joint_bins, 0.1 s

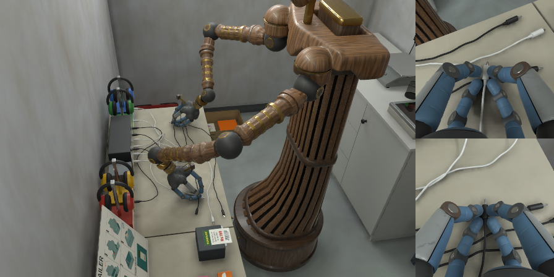R joints 53 83 -135 124 10 -74 -107, 636 -291 24, 67 -19 -72, -68 -55 -49, 16, tips 0 -18 179, 18 0 180, 1 18 179, -17 -1 179. L joints 33 78 -117 72 99 -102 -28, 582 314 25, -63 28 -72, -18 85 49, 18, tips 0 19 179, 20 0 179, 2 -18 178, -19 1 179. Torso joints 416. Base. Camera 723 1540 1381, -12 -76 -63, -99 15 1

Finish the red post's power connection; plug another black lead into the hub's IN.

128 128 128 128 128 128 128 10 128 129 128 127 128 128 128 127 128 130 128 128 128 128 128 127 128 128 128 15 128 127 128 127 128 128 128 129 128 129 128 128 128 128 128 128
